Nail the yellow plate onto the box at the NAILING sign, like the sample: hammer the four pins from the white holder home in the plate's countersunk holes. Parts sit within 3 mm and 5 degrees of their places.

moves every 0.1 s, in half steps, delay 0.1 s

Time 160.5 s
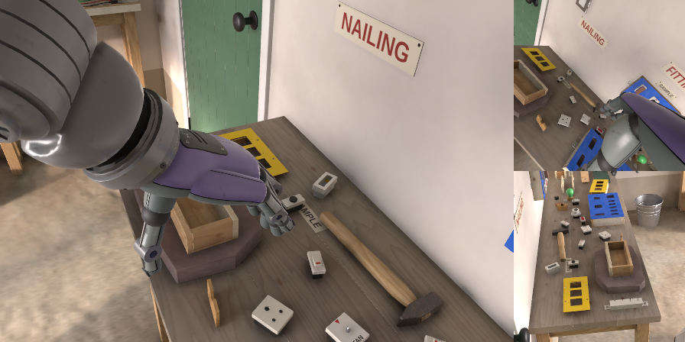C538 R490572313500600500582500557093t515490622i521603619m504605623r487605619l472601598e448531304

hold
R499498502 B497497498
B490490494
B480481487
B471472481
B463464476
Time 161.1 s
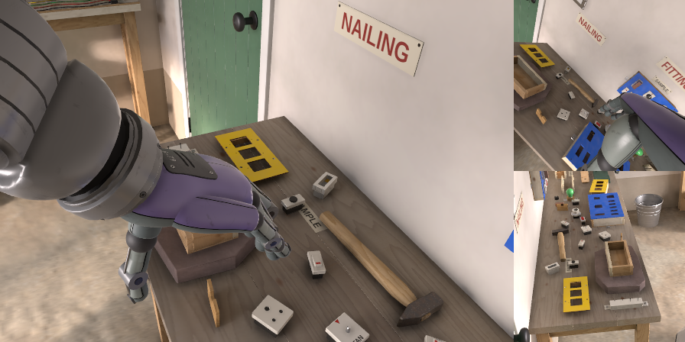C538 R488572303500600500583500555093t515490622i521603619m504605623r487605619l472602598e447531297

B458459474
B456459473
B458460473
B462464475
B468469479
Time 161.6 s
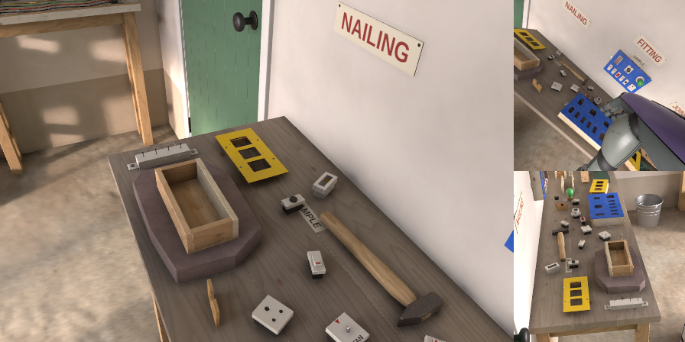C538 R478572260500600500588500547093t515490622i521603619m504605623r487605619l472602598e436531259

B477478486
B488488492
R501500506
hold
hold
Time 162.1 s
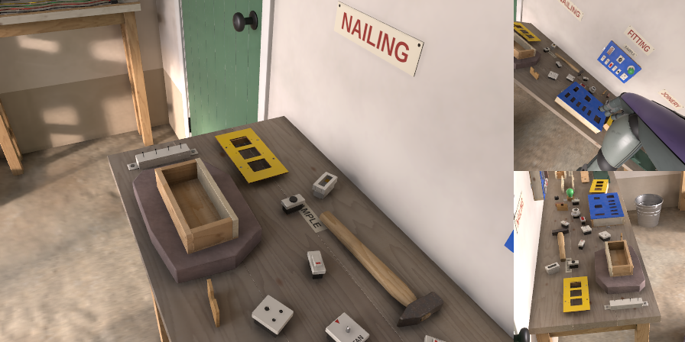C538 R472572244500600500590500544093t515490622i521603619m504605623r487605619l472602598e429531241

hold
hold
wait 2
Rt500498500i500502499
Rt500491498i500510495m500506497r500503499l500501500
Rt498482493i500518489m500515491r500506497l499506496
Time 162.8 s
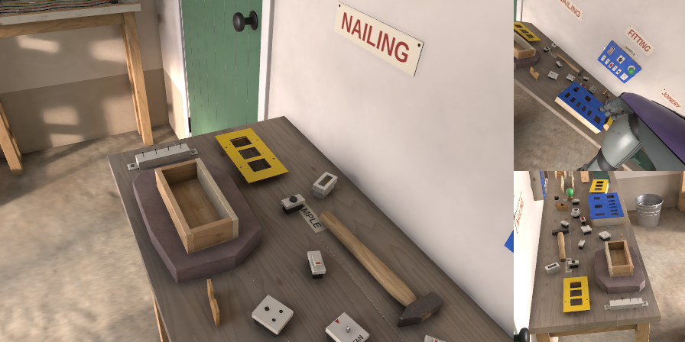C538 R472572244500600500590500544093t515489622i521605619m504605623r487605619l472602598e430531241

Rt500478488i500523483m500522485r500519488l499511492
Rt501482487m500521484r500525482l498517485
Rt498490490i500509490m500513489r500516487l498515484
Rt500496494i500504494m500506493
Rt500498496i500502497m500502497r500503495
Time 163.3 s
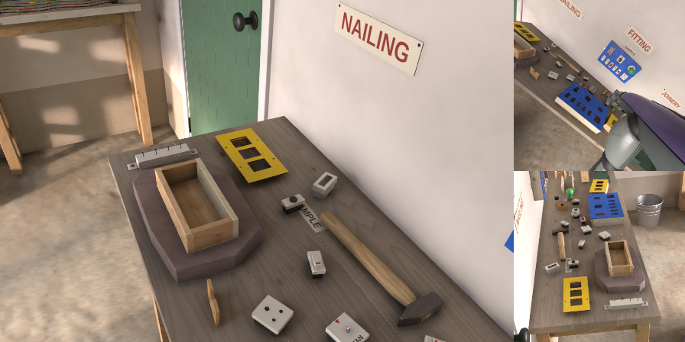C538 R472572244500600500590500544093t514464608i521629601m504631605r487630603l469620582e430531241

Ri500498501m500498501r500501499
R499500509t501502501i500494506m500495505r500494505l501496505
R498500521t500507504i500490508m500491508r500489510l502493509
R496500543t500509508i500489509m500490509r500487510l503490510
R495502569t500511509i500489509m500489509r500495504l501496504
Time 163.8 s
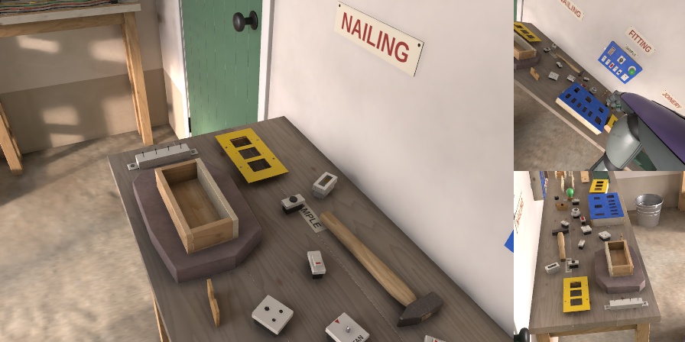C538 R472572247500600500590500544093t515467608i521623606m504625609r487623608l470617586e429532243

R494504592t500511508i500496504m500495504r500495503l501496503
R493506605t500505503i500496503m500495503r500497502l500498502
R490506613m500497502l500499502
R490506613t500500499l500499502
R491504612t500502500
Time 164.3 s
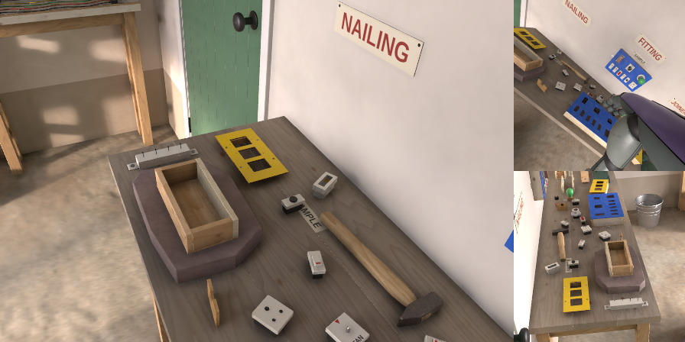C538 R471573271500600500590500544093t515478616i521615613m504616616r487616613l471612591e427533262

R493504613t500502501i500497501m500499500
R493504613t500506503i500496502m500497501
R493506613t500501500i500499500m500499500
R491506612i500502500m500501500
R493506613i500502499
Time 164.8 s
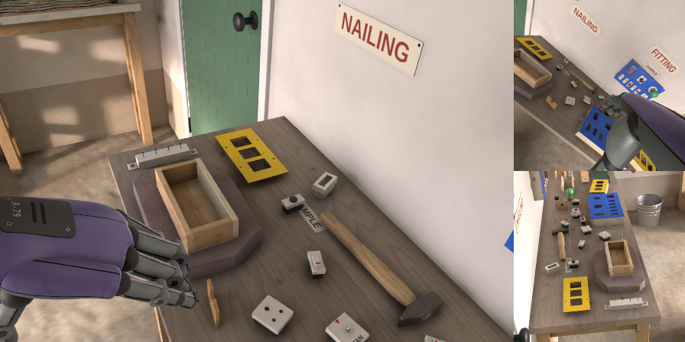C538 R469575299500600499590500544093t515482618i521612614m504614617r487616613l472611592e424535285

R491506612
R491504612
R491504612
R493504613
R493506613
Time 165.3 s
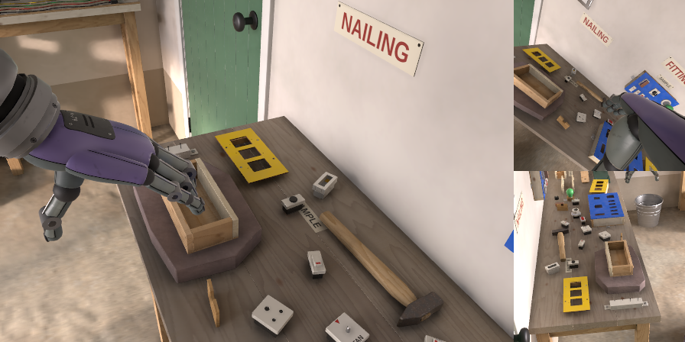C538 R468576327500600499590500544093t515480617i521613613m504615617r487616613l472611592e422537307

R493506613
R492506610
R491504612
R491504612
R491504612
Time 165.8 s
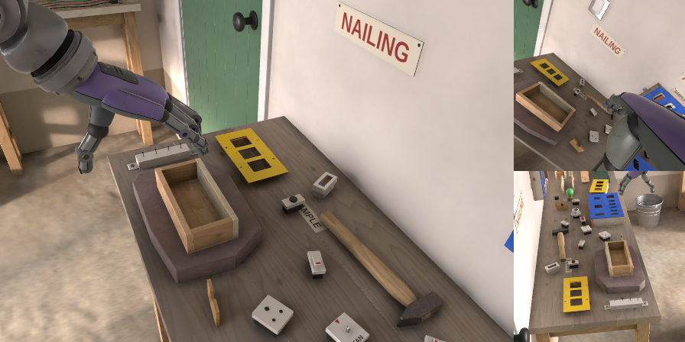C538 R466578355500600499590500544093t515480617i521613613m504615617r487616613l472611592e421538330

R492506610
R492506610
R492504610
R491504612
R493504605
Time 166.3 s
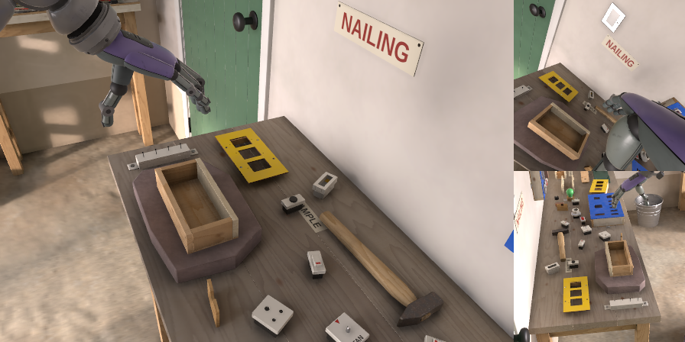C538 R464580383500600499590500544093t515480617i521613613m504615617r487616613l472611592e421538353

R492504595
R493502577
R495502552
R498500525
hold
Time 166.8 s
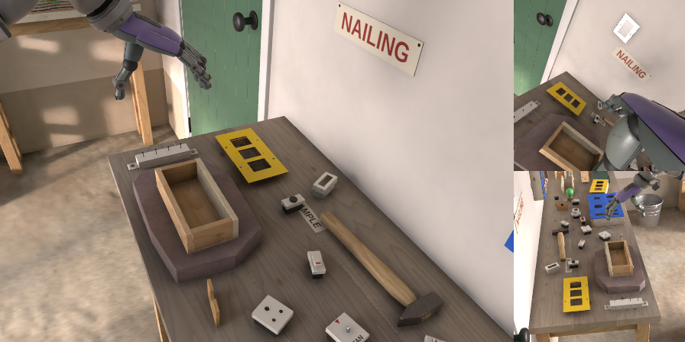C538 R463581403500600500590500544093t515480617i521613613m504615617r487616613l472611592e421539372

hold
hold
hold
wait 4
R501498496
R501496496
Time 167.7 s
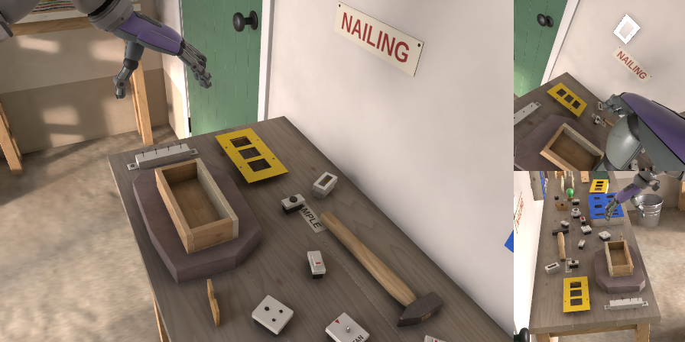C538 R463581404500600500590500544093t515480617i521613613m504615617r487616613l472611592e421539373

hold
hold
hold
R505506503
R511516512
R523534530
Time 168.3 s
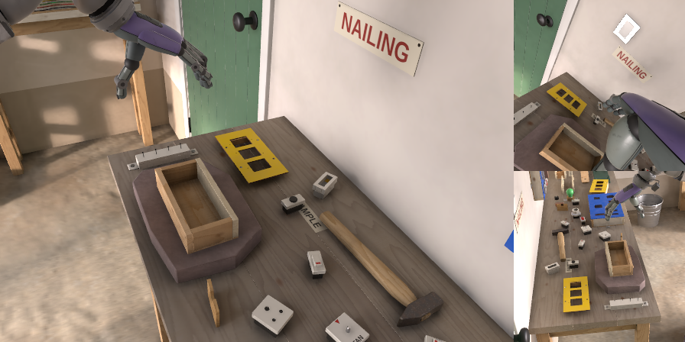C538 R464581404500600500590500544093t515480617i521613613m504615617r487616613l472611592e422539373

R535548545
R546564557
R550568562
R551572565
R548570565
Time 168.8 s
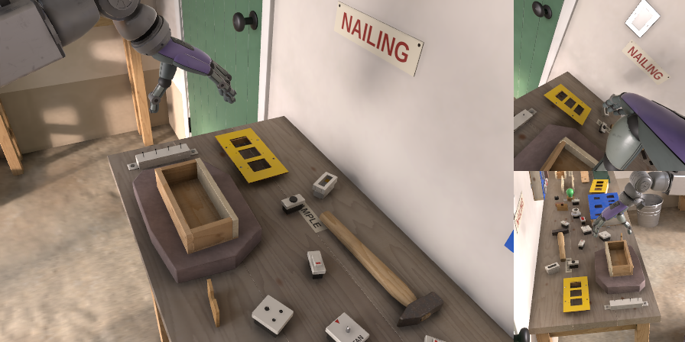C538 R474595417500600500590501544093t515480617i521613613m504615617r487616613l472611592e431549384

R550572566
R553572566
R554572564
R553572566
R551570565
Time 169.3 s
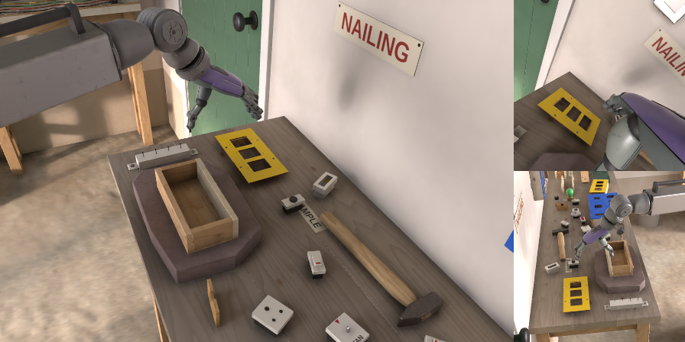C538 R487614433499600499590501544093t515480617i521613613m504615617r487616613l472611592e444564400

R548570565
R545566559
R540558552
R532540538
R521524523
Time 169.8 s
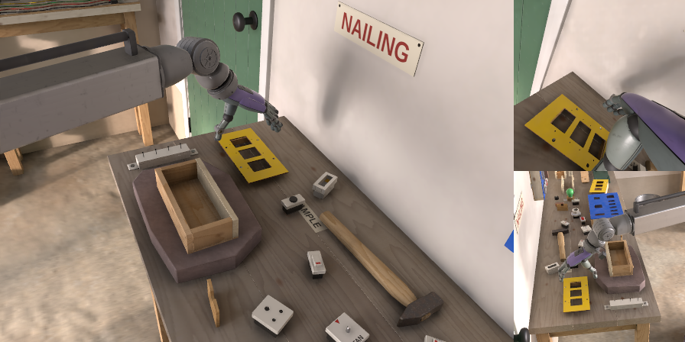C538 R498631449500600499590501544093t515480617i521613613m504615617r487616613l472611592e456579415

R509508508
hold
hold
hold
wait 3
R498508499
